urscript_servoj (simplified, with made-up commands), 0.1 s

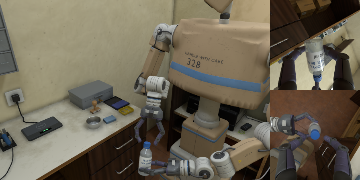R joints 23 10 -58 118 46 -103 75, 374 -84 887, 40 18 -90, 52 -85 6, 50, tips 0 -34 146, 0 33 147. L joints 17 6 -50 58 -12 18 -106, 418 -61 787, 53 -83 -18, 80 41 44, 39, tips 0 26 145, 0 -29 146. Torso joints 533. Camera 864 320 1431, -64 -63 -44, -70 72 0
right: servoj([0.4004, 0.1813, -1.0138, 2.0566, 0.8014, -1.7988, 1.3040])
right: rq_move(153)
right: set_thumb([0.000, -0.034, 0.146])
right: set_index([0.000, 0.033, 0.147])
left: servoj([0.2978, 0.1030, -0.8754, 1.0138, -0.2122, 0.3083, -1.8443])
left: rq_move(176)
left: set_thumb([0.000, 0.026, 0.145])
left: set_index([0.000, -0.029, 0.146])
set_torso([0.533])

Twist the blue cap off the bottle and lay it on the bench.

right: servoj([0.4475, 0.1779, -1.0566, 2.0245, 0.8906, -1.8248, 1.6986])
left: servoj([0.2974, 0.1036, -0.8753, 1.0151, -0.2124, 0.3076, -1.8439])
left: rq_move(206)
left: set_thumb([0.000, -0.012, 0.125])
left: set_index([0.000, 0.027, 0.110])
